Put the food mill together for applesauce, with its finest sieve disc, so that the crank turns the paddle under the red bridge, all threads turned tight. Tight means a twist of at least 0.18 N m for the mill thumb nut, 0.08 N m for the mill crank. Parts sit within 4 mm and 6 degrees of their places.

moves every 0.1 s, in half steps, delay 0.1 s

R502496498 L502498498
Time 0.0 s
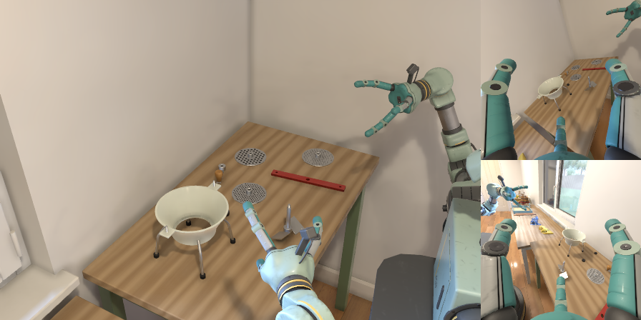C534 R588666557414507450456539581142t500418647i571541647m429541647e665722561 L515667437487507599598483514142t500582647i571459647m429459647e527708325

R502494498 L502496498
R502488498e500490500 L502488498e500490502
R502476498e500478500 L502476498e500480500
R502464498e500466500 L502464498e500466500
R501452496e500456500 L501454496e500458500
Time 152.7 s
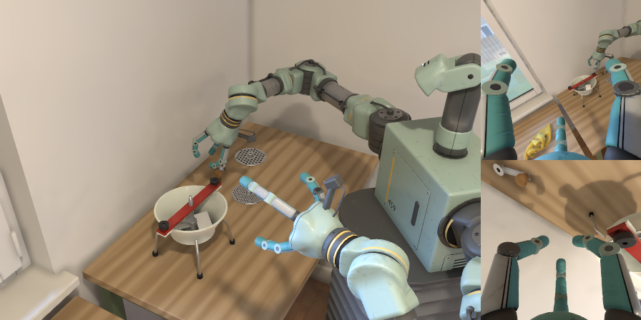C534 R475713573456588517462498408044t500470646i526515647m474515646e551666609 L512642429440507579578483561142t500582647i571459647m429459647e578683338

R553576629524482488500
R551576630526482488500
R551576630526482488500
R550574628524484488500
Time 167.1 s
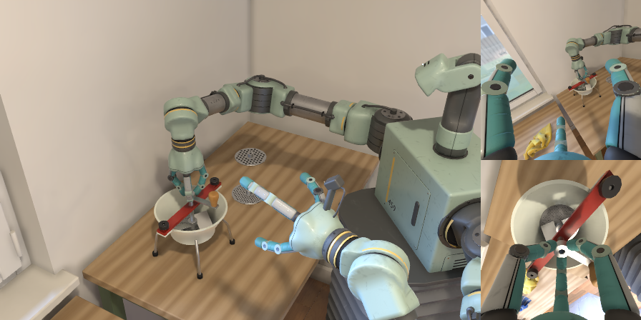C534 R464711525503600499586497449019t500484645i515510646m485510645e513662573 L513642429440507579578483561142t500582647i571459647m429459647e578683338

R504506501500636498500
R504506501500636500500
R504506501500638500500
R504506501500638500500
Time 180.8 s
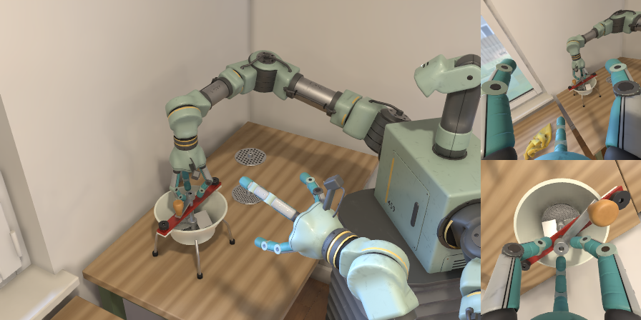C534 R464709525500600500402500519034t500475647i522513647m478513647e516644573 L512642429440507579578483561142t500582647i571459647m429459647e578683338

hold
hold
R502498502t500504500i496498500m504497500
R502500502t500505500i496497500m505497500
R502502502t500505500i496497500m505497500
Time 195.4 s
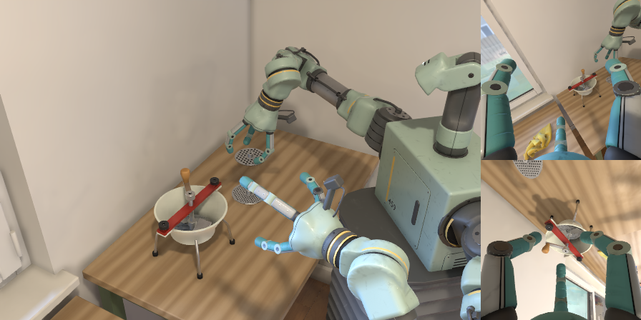C534 R502685539462592505487500401069t500457647i537521647m463521647e539653600 L512642429440507579578483561142t500582647i571459647m429459647e578683338

hold
hold
hold
hold
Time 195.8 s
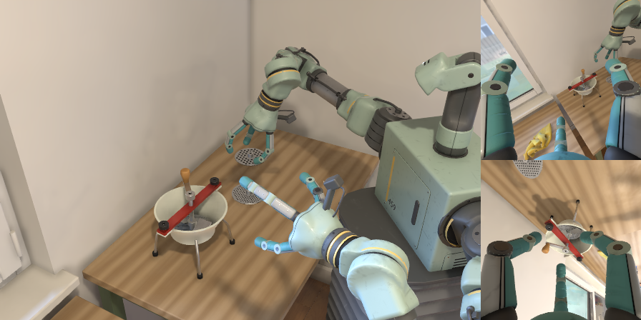C534 R501685539462592505487500401069t500457647i537521647m463521647e539653600 L512642429440507579578483561142t500582647i571459647m429459647e578683338

done
